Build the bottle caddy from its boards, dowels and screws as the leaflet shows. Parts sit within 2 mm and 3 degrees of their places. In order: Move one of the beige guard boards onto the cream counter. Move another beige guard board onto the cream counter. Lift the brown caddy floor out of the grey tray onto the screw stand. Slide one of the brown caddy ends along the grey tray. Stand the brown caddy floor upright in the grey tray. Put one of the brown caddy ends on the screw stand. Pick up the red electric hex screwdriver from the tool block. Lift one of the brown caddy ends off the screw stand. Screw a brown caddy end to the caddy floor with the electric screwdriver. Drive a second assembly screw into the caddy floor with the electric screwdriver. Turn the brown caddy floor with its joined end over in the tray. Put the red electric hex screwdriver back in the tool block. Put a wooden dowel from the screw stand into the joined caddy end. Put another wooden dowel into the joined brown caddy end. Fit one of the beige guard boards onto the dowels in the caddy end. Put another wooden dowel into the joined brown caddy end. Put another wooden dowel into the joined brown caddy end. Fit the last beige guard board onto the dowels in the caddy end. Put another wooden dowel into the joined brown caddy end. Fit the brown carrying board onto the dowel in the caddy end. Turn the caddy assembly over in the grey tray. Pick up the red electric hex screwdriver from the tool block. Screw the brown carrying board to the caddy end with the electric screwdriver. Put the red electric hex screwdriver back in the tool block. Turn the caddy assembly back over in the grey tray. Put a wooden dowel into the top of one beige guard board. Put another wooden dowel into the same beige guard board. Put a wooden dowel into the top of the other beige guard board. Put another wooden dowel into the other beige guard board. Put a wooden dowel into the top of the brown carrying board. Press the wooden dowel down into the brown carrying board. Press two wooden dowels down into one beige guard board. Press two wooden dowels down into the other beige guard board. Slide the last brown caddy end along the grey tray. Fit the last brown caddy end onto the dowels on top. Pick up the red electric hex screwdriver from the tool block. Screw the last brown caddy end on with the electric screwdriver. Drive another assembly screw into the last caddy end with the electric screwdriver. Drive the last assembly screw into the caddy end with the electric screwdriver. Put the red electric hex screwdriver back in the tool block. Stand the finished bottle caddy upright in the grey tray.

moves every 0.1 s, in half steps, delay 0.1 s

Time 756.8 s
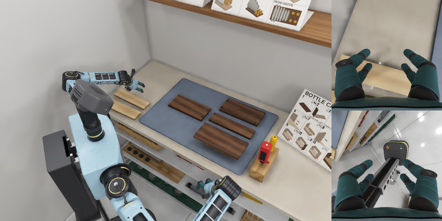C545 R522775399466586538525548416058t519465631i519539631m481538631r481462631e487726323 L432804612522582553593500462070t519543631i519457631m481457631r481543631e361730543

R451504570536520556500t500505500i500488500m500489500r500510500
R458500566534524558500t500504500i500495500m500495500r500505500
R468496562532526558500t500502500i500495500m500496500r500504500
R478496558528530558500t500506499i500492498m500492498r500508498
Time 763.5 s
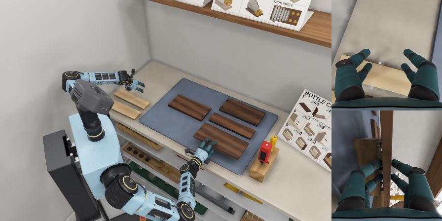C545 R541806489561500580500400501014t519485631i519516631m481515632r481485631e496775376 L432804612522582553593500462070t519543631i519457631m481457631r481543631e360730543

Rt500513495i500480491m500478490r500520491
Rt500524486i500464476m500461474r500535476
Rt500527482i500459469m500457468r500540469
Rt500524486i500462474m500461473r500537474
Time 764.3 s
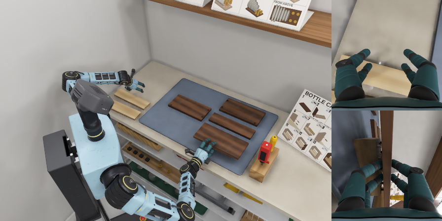C545 R541806489561500580500400501009t519488630i519513631m481513631r481488631e496775376 L432804612522582553593500462070t519543631i519457631m481457631r481543631e360730543

Ri500459469r500540469
Rt500527484
R498496498
R498488498e506492500
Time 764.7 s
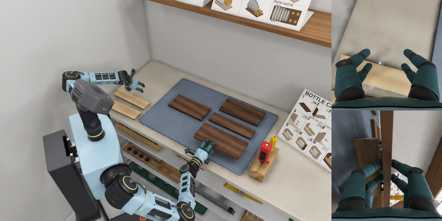C545 R541806489561500580500400501009t519488630i519513631m481513631r481488631e496775376 L432804612522582553593500462070t519543631i519457631m481457631r481543631e360730543

R498478498e510488496
R500466496
R498456498
R498454496
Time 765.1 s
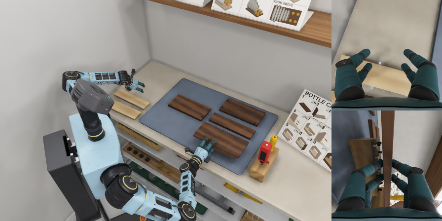C545 R541802489561501580500400501009t519488630i519513631m481513631r481488631e497774375 L432804612522582553593500462070t519543631i519457631m481457631r481543631e360730543

R498454498
R500468498
R500482498
hold
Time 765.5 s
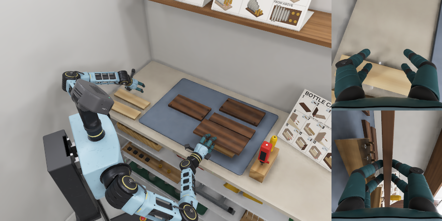C545 R541796489561501580500400501009t519488630i519513631m481513631r481488631e499772373 L432804612522582553593500462070t519543631i519457631m481457631r481543631e360730543

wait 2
R498496496502500498500t500526485
R496494498
R492478502508500506500
R484458506514498516500
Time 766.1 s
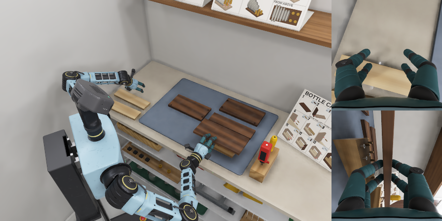C545 R541795489561501580500400501009t519488630i519513631m481513631r481488631e499772373 L432804612522582553593500462070t519543631i519457631m481457631r481543631e360730543

R478436510520498526500
R472420514526498532500
R466404518530498538500
R462394520534496544500
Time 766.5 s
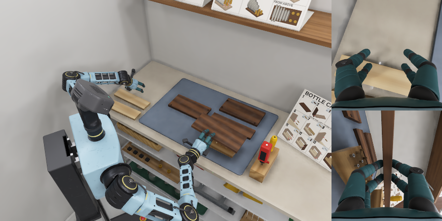C545 R538787491560501580514401491009t519488630i519513631m481513631r481488631e500771372 L432804612522582553593500462070t519543631i519457631m481457631r481543631e360730543

R456390524536496546500
R448398528538496548500
R430426539538496550500
R414456551538496550500
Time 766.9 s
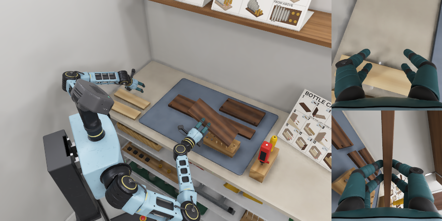C545 R531769496558501581540413472009t519488630i519513631m481513631r481488631e501769374 L432804612522582553593500462070t519543631i519457631m481457631r481543631e360730543

R400480559538496550500e459544570
R394492565538496550500
R392496565538496550500
R392500563536496550500
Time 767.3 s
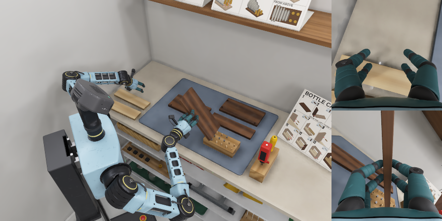C545 R515764506556501583564437457009t519488630i519513631m481513631r481488631e495776385 L432804612522582553593500462070t519543631i519457631m481457631r481543631e360730543

R396508559536496550500
R404516555534496550500
R418526547532496546500
R432530538528496540500
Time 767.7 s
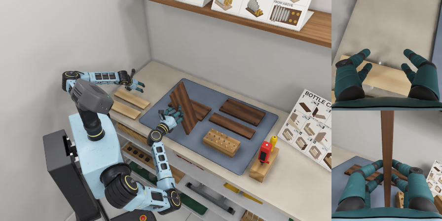C545 R498766517555500584580470448009t519488630i519513631m481513631r481488631e482784397 L432804612522582553593500462070t519543631i519457631m481457631r481543631e360730543

R446538528522498532500
R460540520516498524500
R474540510510498514500
R488534504
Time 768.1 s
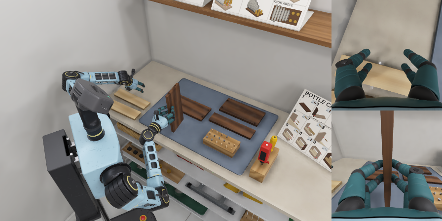C545 R488772523554500584584495446009t519488630i519513631m481513631r481488631e470788402 L432804612522582553593500462070t519543631i519457631m481457631r481543631e360730543

R494520498
R498510496
hold
hold
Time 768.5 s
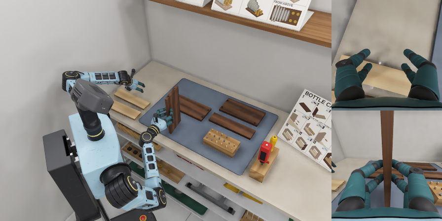C545 R486777524553500585585498447009t519488630i519513631m481513631r481488631e468789402 L432804612522582553593500462070t519543631i519457631m481457631r481543631e360730543

Rt500525485i500459467
R500496498502500500500
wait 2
Rt500526485m500457467r500540468
hold
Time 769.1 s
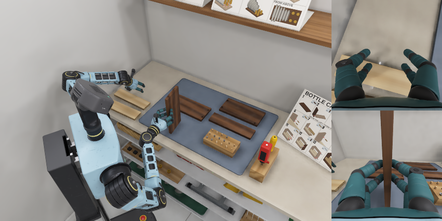C545 R486777524553500585585499447009t518488630i519513631m481513631r481488631e468789402 L432804612522582553593500462070t519543631i519457631m481457631r481543631e360730543

hold
R498496496
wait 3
R498504496502500500500
R498510498
R498516498502500502500
R498516498
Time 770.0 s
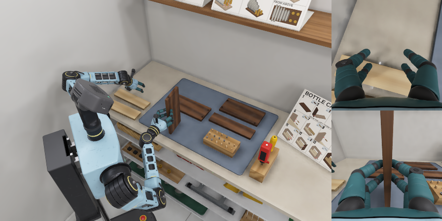C545 R486778524553500585585499447009t518488630i519513631m481513631r481488631e468789402 L432804612522582553593500462070t519543631i519457631m481457631r481543631e360730543

R498516498
R498516498502500500500
R498512498
Rt500520490i500466477m500466478r500532478
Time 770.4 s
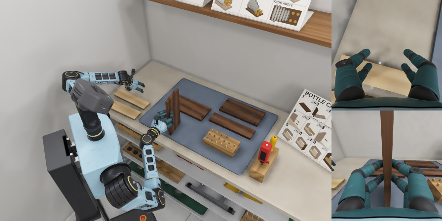C545 R486781524553500585585500447009t518488630i519513631m481513631r481488631e467789401 L432804612522582553593500462070t519543631i519457631m481457631r481543631e360730543

Rt500507498i500487495m500487495r500512495
Rt500499500i500501500m500501500r500499500
Rt500497500i500503500m500503500r500497500
Rt500495500i500505500m500505500r500495500
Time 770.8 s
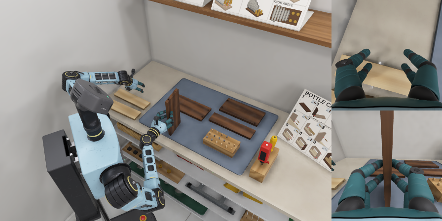C545 R486781524553500585585500447013t518486630i519515631m481515632r481486631e467789402 L432804612522582553593500462070t519543631i519457631m481457631r481543631e361730543

Rt500485500i500514499m500514499r500485500
hold
Rt500491501i500509500m500509500r500490500
Ri500503500m500503500
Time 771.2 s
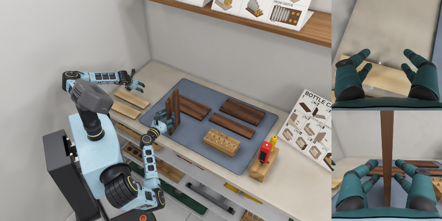C545 R486782524553500585585500447038t518473631i519527631m481527631r481474631e467789402 L432804612522582553593500462070t519543631i519457631m481457631r481543631e361730543

Rr500499500
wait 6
R498498494
R494498488
R488498478e504504486
R480498468
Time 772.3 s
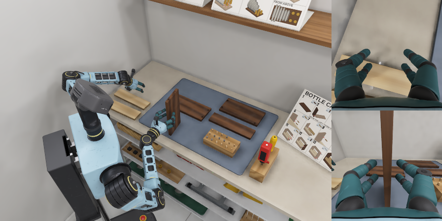C545 R486782524553500585585500447040t518472631i519528631m481528631r481472631e467789401 L432804612522582553593500462070t519543631i519457631m481457631r481543631e361730543

R476498460
R474498456
R476498458
R482500470
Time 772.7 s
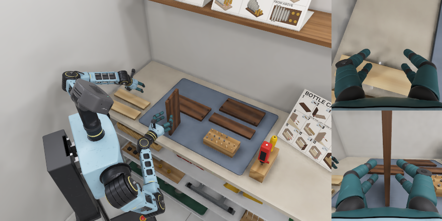C545 R482781518553500585585500447040t518472632i519528631m481528631r481472631e466791396 L432804612522582553593500462070t519543631i519457631m481457631r481543631e360730543

hold
hold
hold
hold
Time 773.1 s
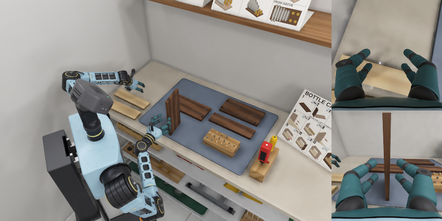C545 R480782514553500585585500447040t518472632i519528631m481528631r481472631e466792393 L432804612522582553593500462070t519543631i519457631m481457631r481543631e361730543

hold
R502498494500490494500t500489500i500511500m500511500r500488500 L498472498496492496500t500510500i500490500m500490500r500510500
R504498488498480488500t500477500i500523500m500523500r500477500 L500444498490484492500
R506498482498468480500t500477500i500523500m500523500r500477500 L500414498486474488500
R506496476498462474500t500485499 L500394498482468488500
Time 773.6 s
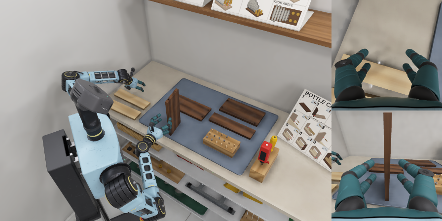C545 R480782514549499587587497451058t518462632i519537631m481537632r481463632e468792391 L432800612521583552594497466083t519550632i519451632m481451632r481549632e360730543

R506494466498454470500 L500376498478462486500e500504500
R504490458500448466500 L500362498474458482500e512508508
R500486446500444464500 L500350498474454480500
R494482438500442460500i500501500m500501500 L500346498472454480500
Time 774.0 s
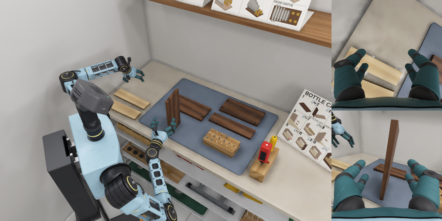C545 R481781509525494597595482474089t518447631i519552631m481552631r481448631e481787381 L432781612518587546598486487089t519553631i519448631m481447631r481553631e359730542

R492482438500444458500 L498344498472452480500
R492486442500446454500 L500344498472452480500
R496494456498450450500 L504348492472450482500
R500504468496454446500 L512360480472450484500
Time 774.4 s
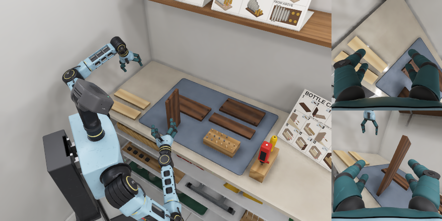C545 R479778500491492599591459505090t518447631i519553631m481553631r481447631e486783369 L432755612518591536595474518089t519553631i519447631m481447631r481553631e365728546

R508512482496458444500 L540402448472448488500
R516520494494462442500 L567448414474448490500
R526528500490464442500 L587482387474448494500
R532534504486466440500 L591494377474448494500
